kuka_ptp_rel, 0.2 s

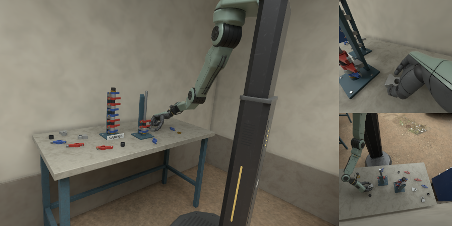R joints 39 31 42 53 -75 -47, 619 -184 766, -6 61 -79, 100 10 0, 27, tips 20 24 149, 20 88 150, 8 53 89, -13 49 79. Torso joints 684. Base. Camera -264 945 1205, 54 -81 -21, -82 -57 9

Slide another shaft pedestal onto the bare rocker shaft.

PTP_REL {A1 0.00, A2 0.25, A3 -1.32, A4 0.23, A5 0.67, A6 -0.92}
